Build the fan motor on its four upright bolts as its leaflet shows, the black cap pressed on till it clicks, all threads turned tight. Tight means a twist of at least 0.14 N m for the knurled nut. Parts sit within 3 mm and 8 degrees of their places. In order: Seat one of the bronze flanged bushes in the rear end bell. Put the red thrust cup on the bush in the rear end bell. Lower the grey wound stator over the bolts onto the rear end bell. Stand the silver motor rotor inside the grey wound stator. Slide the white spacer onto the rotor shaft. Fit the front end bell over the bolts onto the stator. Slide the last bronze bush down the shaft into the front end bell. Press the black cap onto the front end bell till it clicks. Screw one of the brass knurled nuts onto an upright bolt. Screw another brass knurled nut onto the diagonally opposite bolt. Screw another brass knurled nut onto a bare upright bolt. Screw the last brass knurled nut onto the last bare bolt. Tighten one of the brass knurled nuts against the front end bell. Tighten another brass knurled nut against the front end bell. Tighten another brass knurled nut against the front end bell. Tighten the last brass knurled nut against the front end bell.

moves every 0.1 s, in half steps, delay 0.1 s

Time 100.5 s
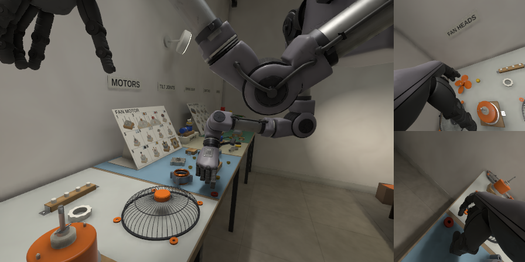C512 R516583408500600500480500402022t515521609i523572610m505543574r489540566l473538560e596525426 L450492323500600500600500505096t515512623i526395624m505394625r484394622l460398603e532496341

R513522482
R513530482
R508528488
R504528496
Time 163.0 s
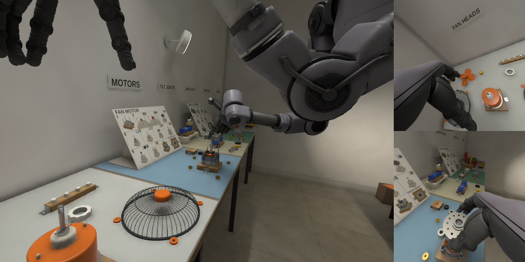C512 R519549467456588517536500593064t515509625i524588626m505589625r488542556l472539551e611522432 L463492308500600500600500505096t515512623i526395624m505394625r484394622l460398603e545496325

hold
R501516499500500497500
R500530497
R499532499500502497500
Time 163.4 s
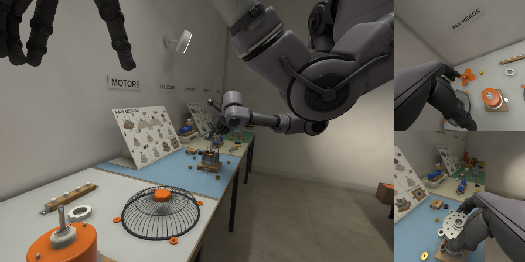C512 R519551467458589517537500593064t515509625i524588626m505589625r488542556l472539551e610522431 L463492308500600500600500505096t515512623i526395624m505394625r484394622l460398603e545496325

R499526499
R499524499
R500522500
R501522501
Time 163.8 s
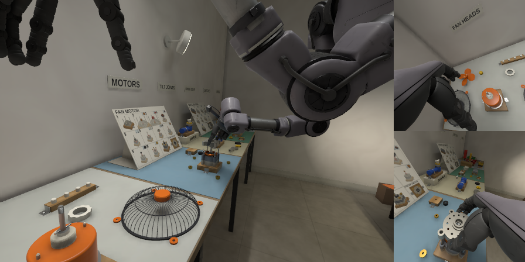C512 R519557467459589518538499593064t515509625i524588626m505589625r488542556l472539551e610523429 L463492308500600500600500505096t515512623i526395624m505394625r484394622l460398603e545496325

R500520500
R500518500
R499518501
R499522501
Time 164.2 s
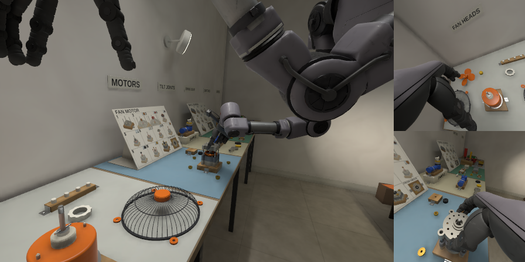C512 R519561467459589517538499593064t515509625i524588626m505589625r488542556l472539551e610523428 L463492308500600500600500505096t515512623i526395624m505394625r484394622l460398603e545496325

R500526500
R500530500
R500528500
R500516500
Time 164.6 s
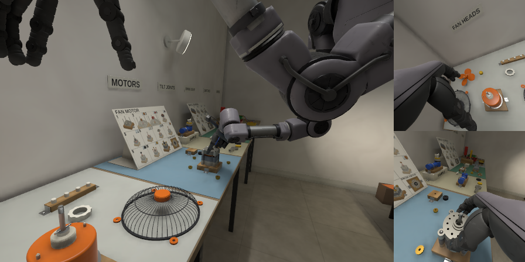C512 R519568467459589517538499593064t515509625i524588626m505589625r488542556l472539551e610523427 L463492308500600500600500505096t515512623i526395624m505394625r484394622l460398603e545496325

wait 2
R500502500t502517499i500492500m500490499
Rt499500500i500500501m500499500
Rt500499500i500501500m500501500
hold
Rt501500500i500501500m500501500
Rt500499500i500501500m500501500
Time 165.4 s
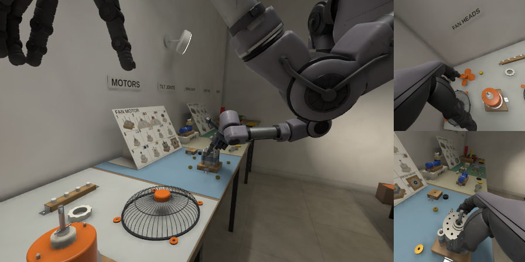C512 R519569467459589518538499593069t515506625i524589626m505591625r488542556l472539551e610523426 L463492308500600500600500505096t515512623i526395624m505394625r484394622l460398603e545496325

Rt500495500i500505500m500505500r500500501
Rt500491500i501507500m500506500r500499505l500499504
Rt500493499m500504500r500497506
Ri500502499m500501500r500498507l500499505
Ri500499499m500499500r500499505l500499504
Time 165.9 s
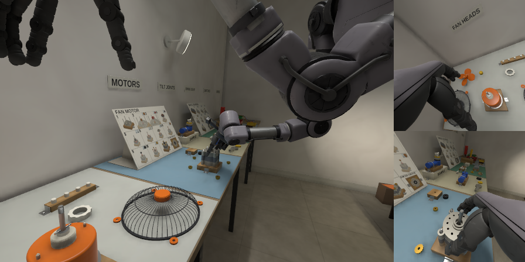C512 R519569467459589517538499593083t515499625i525597626m505596625r488541560l473538554e610523426 L463492308500600500600500505096t515512623i526395624m505394625r484394622l460398603e545496325

Ri500498499r500500504l500499504
Ri500499500
hold
hold
R500482500
